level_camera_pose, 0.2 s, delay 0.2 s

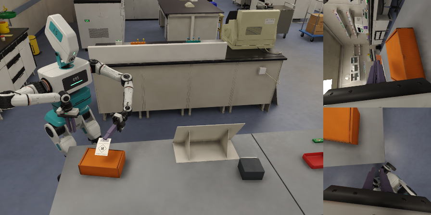R -586 1022 1271, 0 100 -1, -99 0 11, 19. L -337 986 1146, -43 19 -88, 2 98 21, 0. Base. Camera 1164, 0 55 83, 100 -1 0
R354756568500600499401500511019 L416747536457519412502598521000 B500500500

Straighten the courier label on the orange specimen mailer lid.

R354756568500600500401500511019 L413753534456519412502598521000
